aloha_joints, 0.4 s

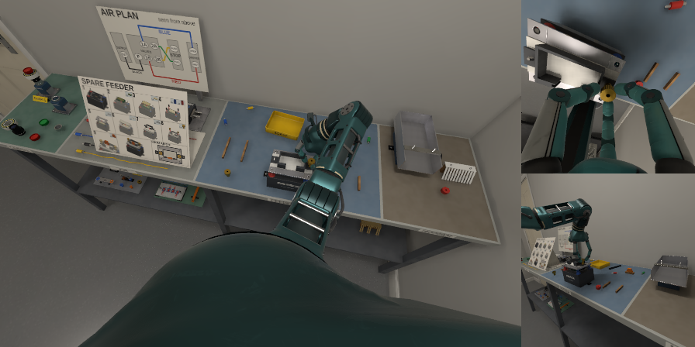R joints 38 42 61 41 -106 92, 524 -256 1009, 0 -1 -100, -49 -87 1, 25, tips 0 -23 153, 18 10 153, -17 10 153. Torso joints 809. Base. Camera 97 -11 1688, 51 -8 -86, -16 -99 0
[0.656, 0.735, 1.071, 0.713, -1.843, 1.608, 0.17, 0.000, -0.023, 0.153, 0.018, 0.010, 0.153, -0.017, 0.010, 0.153, 0.809, 0.000, 0.000, 0.000]

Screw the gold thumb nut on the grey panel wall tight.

[0.653, 0.755, 1.031, 0.716, -1.877, 1.539, 0.03, 0.000, -0.013, 0.148, 0.004, 0.002, 0.146, -0.005, 0.002, 0.147, 0.809, 0.000, 0.000, 0.000]
